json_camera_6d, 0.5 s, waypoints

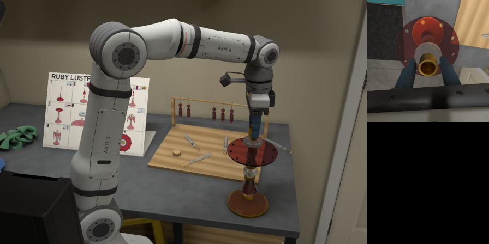R 197 20 1009, 1 87 49, 5 -49 87, 40. Camera 1607, -2 -87 -49
{"arm": {"position": [0.197, 0.020, 1.009], "rotation": [-0.999, -0.014, 0.046, 0.047, -0.489, 0.871], "gripper": 0.040}}

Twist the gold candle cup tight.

{"arm": {"position": [0.197, 0.021, 1.009], "rotation": [-0.505, 0.421, -0.754, -0.863, -0.232, 0.448], "gripper": 0.040}}
